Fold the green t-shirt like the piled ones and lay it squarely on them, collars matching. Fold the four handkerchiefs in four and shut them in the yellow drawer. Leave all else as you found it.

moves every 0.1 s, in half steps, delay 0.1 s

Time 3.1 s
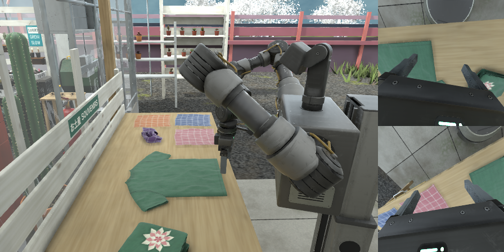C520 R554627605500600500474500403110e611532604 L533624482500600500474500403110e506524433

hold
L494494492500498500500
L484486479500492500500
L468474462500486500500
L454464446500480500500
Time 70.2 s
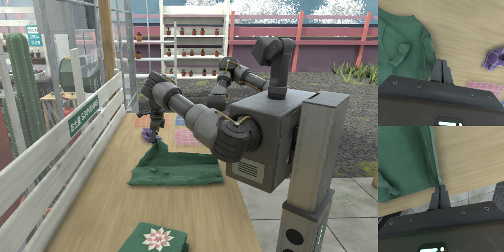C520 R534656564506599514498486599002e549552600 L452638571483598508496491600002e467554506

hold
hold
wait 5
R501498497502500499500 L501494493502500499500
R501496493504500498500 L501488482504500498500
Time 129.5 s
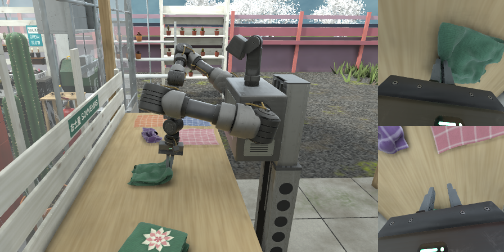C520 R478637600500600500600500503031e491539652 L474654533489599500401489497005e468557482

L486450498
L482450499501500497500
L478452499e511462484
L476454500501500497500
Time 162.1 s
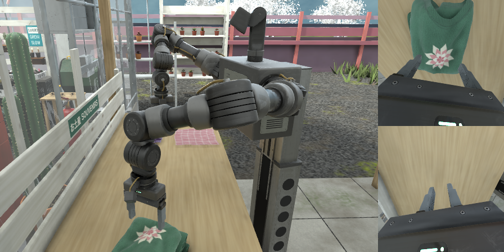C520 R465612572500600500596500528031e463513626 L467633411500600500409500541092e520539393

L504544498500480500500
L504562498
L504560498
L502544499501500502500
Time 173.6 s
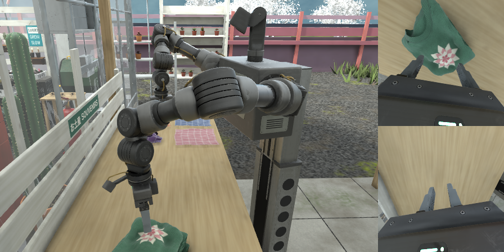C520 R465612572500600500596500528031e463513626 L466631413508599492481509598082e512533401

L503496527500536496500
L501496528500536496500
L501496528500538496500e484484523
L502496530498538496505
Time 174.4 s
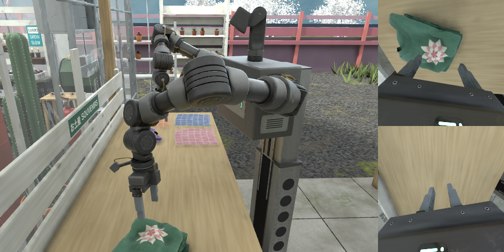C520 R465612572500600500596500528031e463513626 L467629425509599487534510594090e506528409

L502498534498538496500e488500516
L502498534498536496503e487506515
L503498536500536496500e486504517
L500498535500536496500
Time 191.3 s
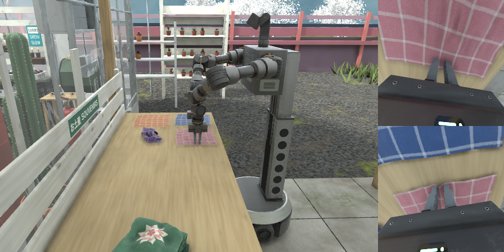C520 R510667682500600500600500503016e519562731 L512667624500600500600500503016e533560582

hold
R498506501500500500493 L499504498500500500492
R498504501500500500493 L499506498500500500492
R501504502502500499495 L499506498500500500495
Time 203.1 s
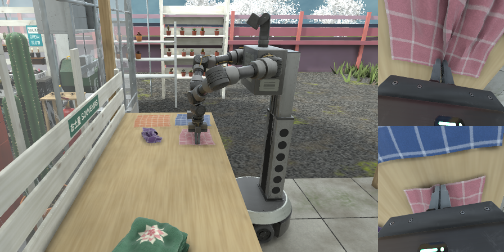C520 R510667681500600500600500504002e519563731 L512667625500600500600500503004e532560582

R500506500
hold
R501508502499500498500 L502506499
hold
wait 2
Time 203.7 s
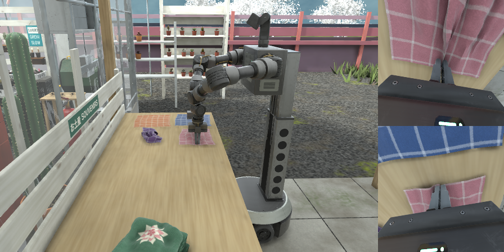C520 R510667681500600500600500503002e519563731 L512667625500600500600500503004e533560582

L500508500
hold
hold
L500506500
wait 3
R500506500 L502508499
hold
R501508502
L500506500
hold
hold
L500508500
hold
hold
L502506499
hold
hold
L500508500
hold
hold
R499494503 L502496499
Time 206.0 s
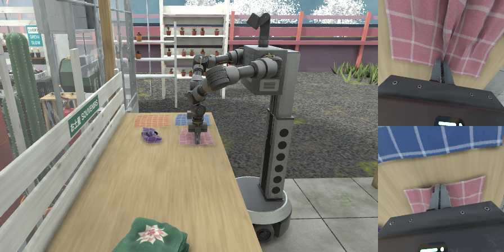C520 R510667681500600500600500503002e519563731 L512667625500600500600500503004e532560582

R499480503 L502480499
R498460501 L499460498500502500495
R500444500 L499444498
R498438501501502502500 L496438500
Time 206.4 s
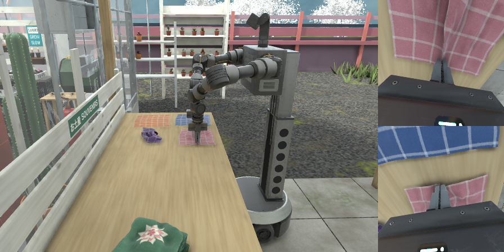C520 R510662682501600500600499503002e518558733 L512662624500600500600500502003e533555580

R489442500 L488440499
R474448501 L475446498500500500500
R461454500 L462454499
R454460501 L453460499
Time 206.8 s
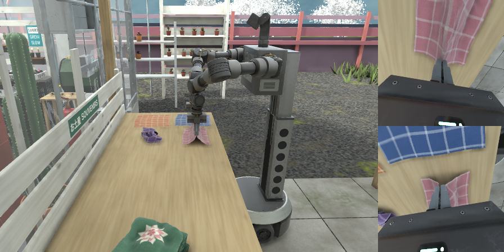C520 R506650682500600500600500503002e517550734 L509650624500600500600500503002e534547580

R452464500 L449462499
R449466499e505476487 L449466499
R447470500e506478484 L447470500
R445474499 L445474499
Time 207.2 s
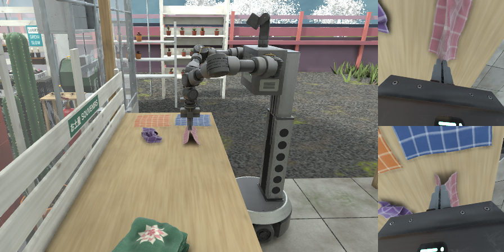C520 R496642681500600500600500503002e518545731 L498642624500600500600500503002e532543584

R443478499 L443478499
R440482498 L441482500
R442484498 L443486499
R452490500 L452490500
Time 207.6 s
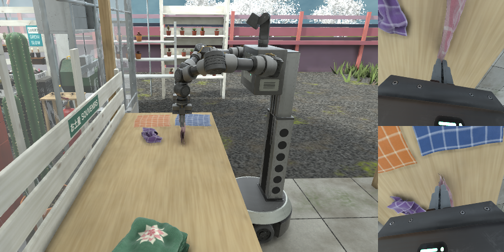C520 R484638681500600500600500503002e521546725 L486638624500600500600500503002e528541590

R465496500 L464494498
R482498499 L482498499
hold
hold
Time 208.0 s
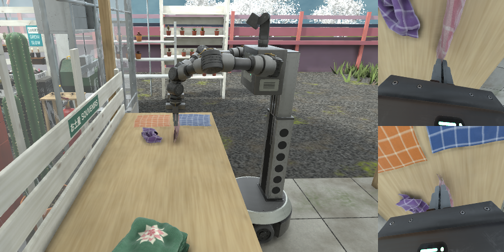C520 R478637681500600500600500503002e522547721 L480637623500600500600500503002e527542594

hold
hold
hold
hold
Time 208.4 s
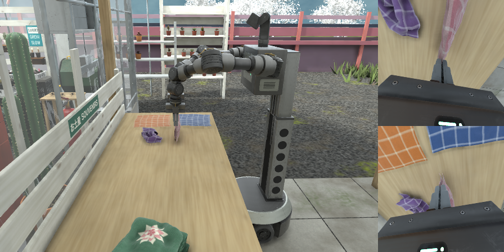C520 R478637681500600501600500503002e522547721 L480637623500600500600500503002e527542594

R498502501 L500498500
hold
hold
hold
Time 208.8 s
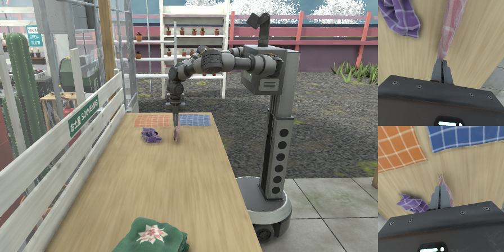C520 R478637681500600500600500503002e522548721 L480637623500600500600500503002e527541594

hold
hold
hold
R508504503 L507506501501500502500
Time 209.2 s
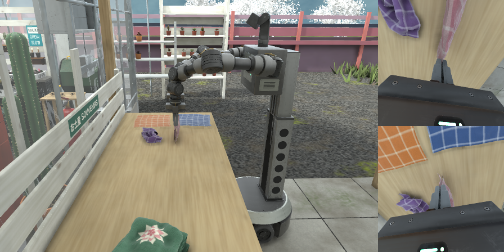C520 R478637681500600500600500503002e522548721 L480637623500600500600500503002e527541594

R516510502500498504500 L515510500500500504500
R527514501499498507500 L526514499500500509500
R538514501499500512500 L534516502500500511500
R540514502499500512500 L540518502501498513500
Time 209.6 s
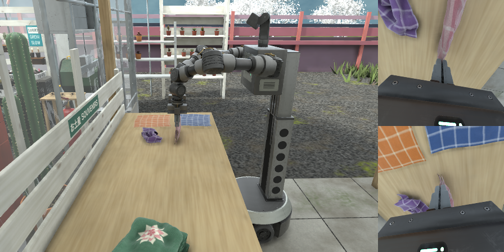C520 R481640681496600500600504503002e520546728 L483639623496600500600504503002e529543588

R539514500499500512500 L540516502501498513500
R539516500499500513500 L538516501499500513500e518502468
R539518500498500516500e496496515 L538518501500500515500
R538518501499498518500 L536518502499500518500
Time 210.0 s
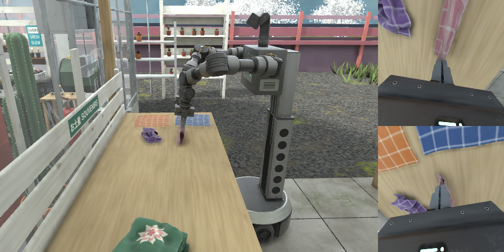C520 R490643681486599500599514503002e518546733 L491643624486599500599514503002e533544581

R536520502499500518500 L536520502500500520500
R536524502499500518500 L536524502500500520500
R532526503499500518500 L533524501499500518500
R531526501500500520500 L531526501499500518500
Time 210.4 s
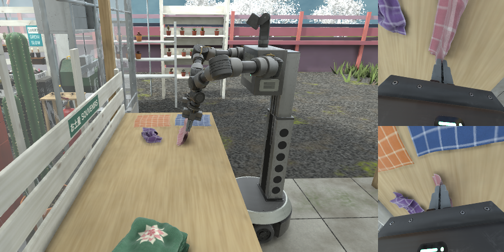C520 R497647681473596499596527503002e518548733 L499647624473596499596527503002e536548576

R531526501500500520500e503530481 L533526501500500520500
R533526501500500520500e502540484 L533526501501500522500
R531526501501500522500e507540477 L530528500499500522500
R529528502501500522500 L529528500498500521500
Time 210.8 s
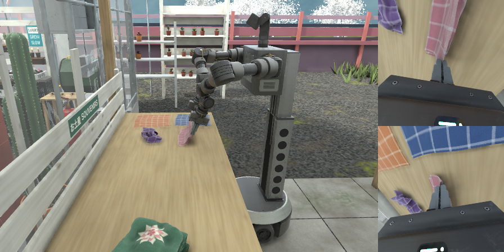C520 R504653682460592498592540503002e519554730 L505653624459591499591541503002e538555573

R529530500501500522500 L529528502500500520500e517554484
R529528500499500522500 L528528503501500522500e528568474
R529528500499500522500 L527528501501500522500e536570473
R529528500500500520500 L529528500500500520500
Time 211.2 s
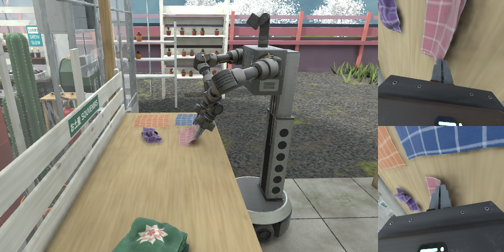C520 R509658682446584498584554503002e522562721 L511659625446584499584554503002e543567569

R527528501500500515500 L528528503499502518500
R521524502499500513500 L523524507500502515500
R514518502500500511514e517534479 L515516500500500511514
R509508500e512522488 L507504497499500507500
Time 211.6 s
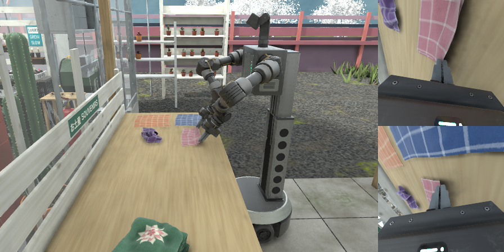C520 R514664682438578497578563503002e527569715 L517665625437578498578563503002e553579562

Re505508496
hold
R501498502 L498496505502500499500
R507494501500500496500 L508496507504502494500
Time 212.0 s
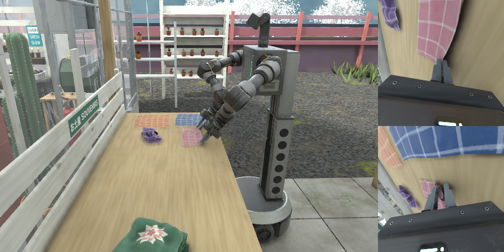C520 R515665682436577498577564503016e527570714 L517665624436577498577564502003e554579561

R515490500500500489500 L515490504501500488500e473486519
R520482500499500483500 L518482501499500483500
R521476502499500478500 L518474496499498478500
R517462503501500473500 L515462495499498474500
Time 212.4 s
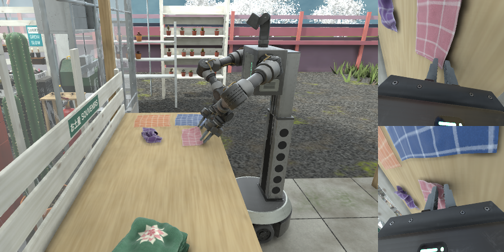C520 R518662682443582498582557503016e524566718 L520662626442582500582558502016e547574566

R513450501502500471500e478432534 L513450494500498470500
R508460499501500478500e484436523 L506460495498500477500
R504482498e493466508 L505482496497500488500
hold
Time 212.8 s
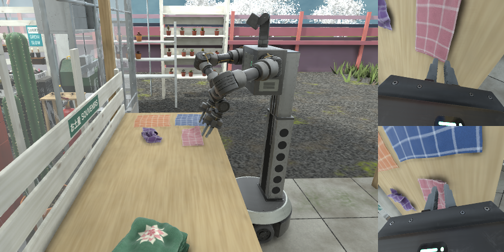C520 R521654682458591498590542503016e521555723 L522654625457590500590543503016e541562570

hold
hold
R497486508499500494503 L497486508501498493503
R490472517501500487508 L493472518501498487508
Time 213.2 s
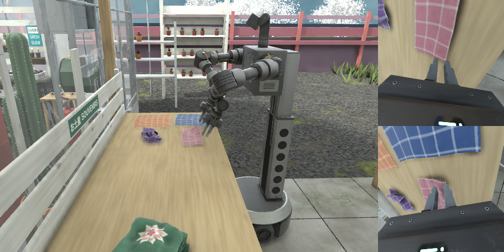C520 R520654682458591498591542503016e521554724 L522654625458591499591542503016e540561571

R482460539501502478500 L483458540499500478500
R480458559501502473504 L480454564499500472504
R482462576499500472500 L479458580500500471500
R482472582499500474505 L479470586501500473505
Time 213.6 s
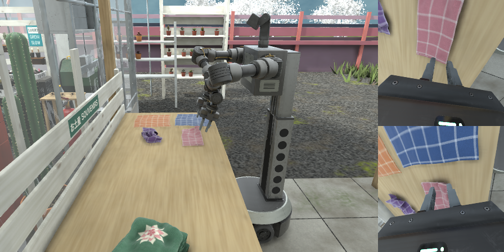C520 R517646691473596499596527503028e515547743 L519646634473596499596527503028e532550583

R485484583501502478500e489484603 L482484587501502478500
R486494585501502482504e496486598 L481494590501502482504
R487500589501504487500 L482500591501502487500
R489504593500504489503 L483502595500504489503
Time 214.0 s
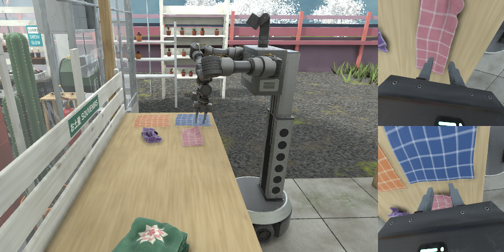C520 R514643709487599500599513502037e514544764 L515643652488599500599512503037e524548600

R491504592500504491500 L486502596500504491500
R493506593501504493503 L487504593501504493503
R494506590499504494500 L486506592500504496500
R496506589499502494503e523498586 L488508591500504496503e490504594
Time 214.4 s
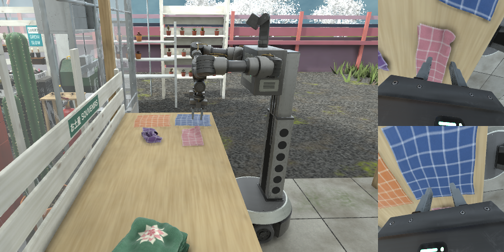C520 R512644728493600500600507499043e517545783 L511643672494600500600506500043e519550619

R495508592500502496500e526496578 L489510593500502496500
R495510592500504496503 L487510593500502496503
R497512591499504494500 L489512593500504496500
R497512587499502494500 L489510588500504496500
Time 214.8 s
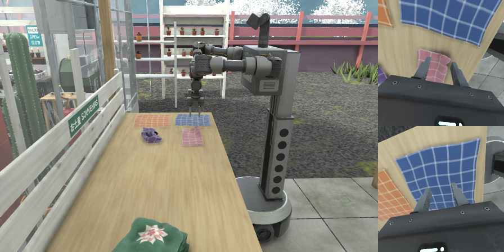C520 R511646747497600499600503497049e523545801 L509646691498600500600502498049e519552639

R497510571500502496500 L492510571501502497500
R498508554 L493508553501500497500
R501504526 L496504526502500499500
R501502506502500499500 L499502507
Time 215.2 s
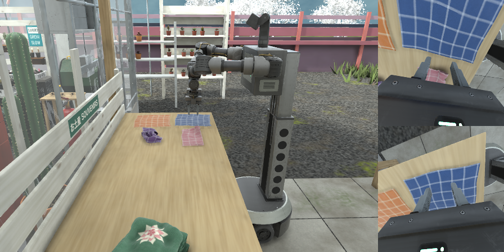C520 R510648761500600499600500496049e528547810 L507648705501600500600499497049e521554651

hold
R499498498
hold
L501498502
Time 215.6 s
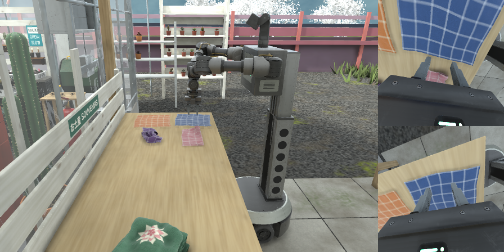C520 R510648761500600500600500496049e528547810 L507648705500600500600500497049e521554651

hold
L500498500
R501498497 L500498500
hold
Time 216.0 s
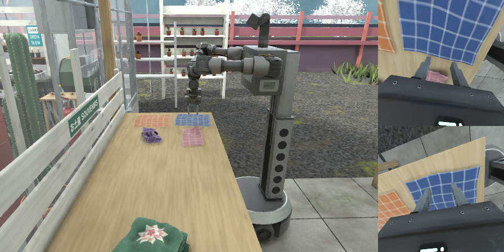C520 R510648761500600500600500496049e528547810 L507647705500600500600500497049e521554651

hold
hold
R500512500 L500512500
R500526500 L499526498500502500500
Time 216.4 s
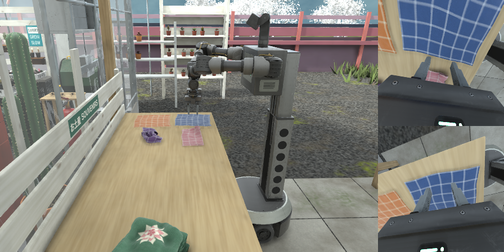C520 R510648761500600500600500496049e527547810 L507648705500600500600500497049e521555651

R500544500500502500500e492528488 L499544498
R500556500 L498556496500502500500
R499560498501502502500 L500562496
R501560497 L500560496500502500500
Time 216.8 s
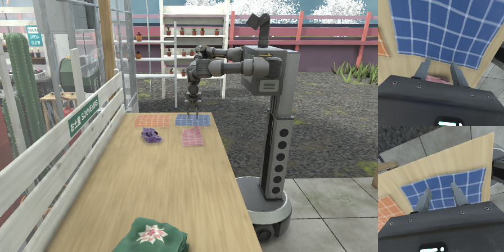C520 R510659761500600500600500495049e526554808 L507659705500600500600500495049e522562652

R501548497 L499548498
R502536499 L499536498501502502500
R500518500 L499518498
L500506500
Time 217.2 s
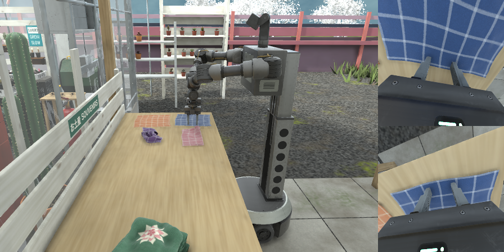C520 R510667760500600500600500495049e525560806 L507667704500600500600500494049e523567653

hold
hold
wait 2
L501500497
hold
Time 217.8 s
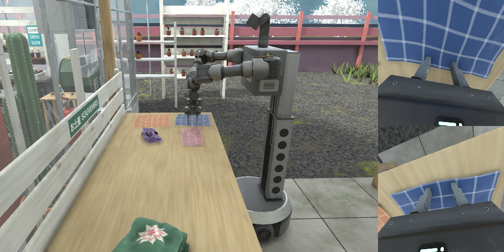C520 R510667760500600500600500494049e525560806 L507667704500600500600500494049e523567653

hold
L500500500
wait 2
R500500500 L500502500
R500504500 L500504500
R500506500 L500506500
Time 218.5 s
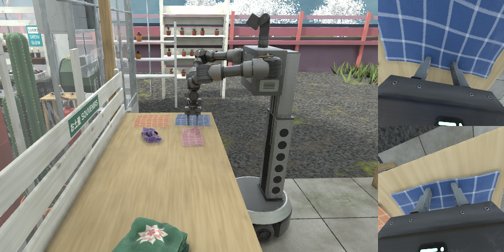C520 R510667760500600500600500494049e525560806 L507667704500600500600500494049e523568653

R500506500 L500506500
R500508500 L502506499
L500508500
R500506500
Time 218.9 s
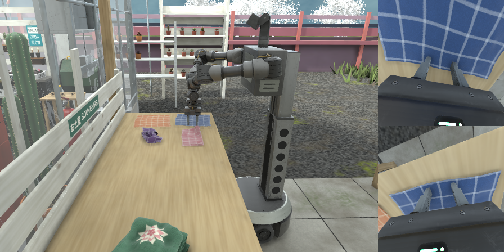C520 R510667760500600500600500494049e525561806 L507667704500600500600500494049e523568654

L500506500
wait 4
R500506500500502500494 L500506500500500500494
hold
L500508500
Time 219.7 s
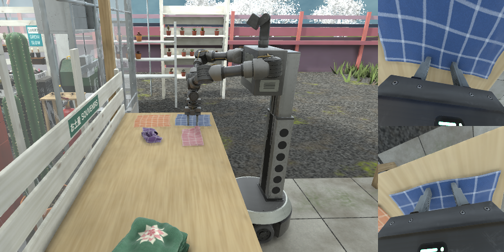C520 R510667760500600500600500494043e525561806 L507667704500600500600500494043e523568654

R500508500
R500508500500500500493 L500506500500500500493
R500506500
R500506500500500500497
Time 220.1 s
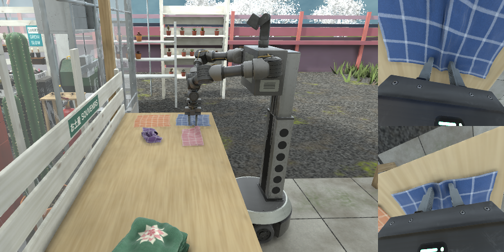C520 R510667760500600500600500494036e525561806 L507667704500600500600500494037e523568654

hold
R500508500500500500495 L499508498500500500493
hold
R498506501 L499506498500500500497
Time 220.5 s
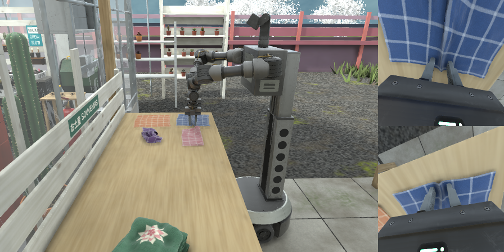C520 R510667760500600501600500494029e525561806 L507667704500600500600500494030e523568654

hold
R500506500500500500493 L499508498500500500495
R500508500
R501506502500500500497 L500506500
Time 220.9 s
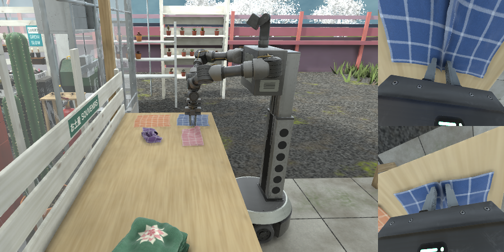C520 R510667760500600501600500494022e525561806 L507667704500600500600500494022e523568654

R500506500500500500490
R498508501500500500496 L499508498500500500493
hold
hold
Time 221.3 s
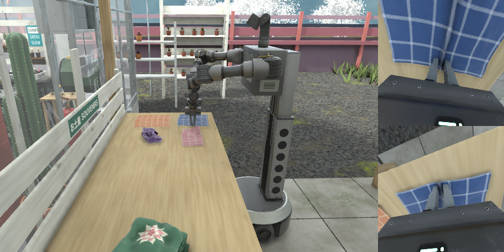C520 R510667760500600500600500494013e525561806 L507667704500600500600500494016e523568653

R498506501 L497506499
hold
R500506500500500500497 L499508498
R500508500
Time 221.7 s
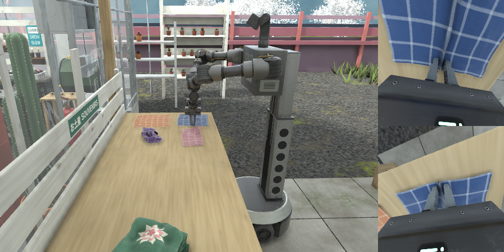C520 R510667760500600501600500494015e525561806 L507667704500600500600500494016e523568653

hold
L499506498
R500506500
L500508500
hold
R498508501500498500503
L499506498
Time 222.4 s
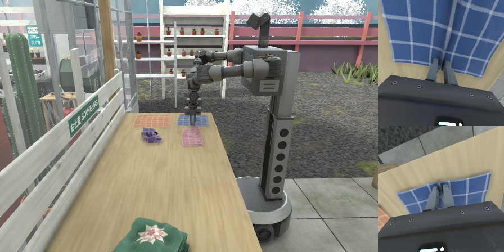C520 R510667760500600501600501494015e525561806 L507667704500600500600500494015e523568654

hold
R501506502500500500497
L499508498
hold
R500508500
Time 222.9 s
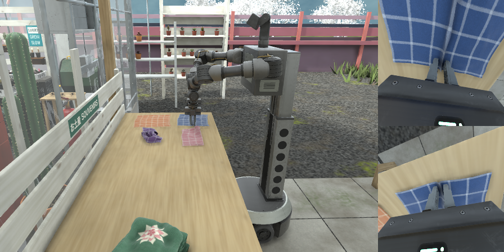C520 R510667760499600500600501494013e525561806 L507667704500600500600500494015e523568653

L499506498
hold
L500508500
R500506500500500500503
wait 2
